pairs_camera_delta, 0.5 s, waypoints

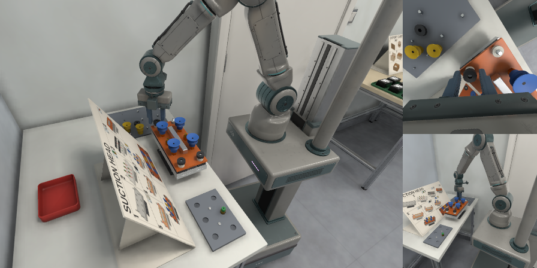R -168 -49 855, -7 78 63, 99 12 -5, 35. Base. Camera 621, 7 -77 -63

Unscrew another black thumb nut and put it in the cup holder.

position x=+1 y=+0 z=+0 rotation rx=-2.4 ry=+33.3 rz=+26.9 grip=-35 | base forward=+0 left=+0 turn_left=+0.0
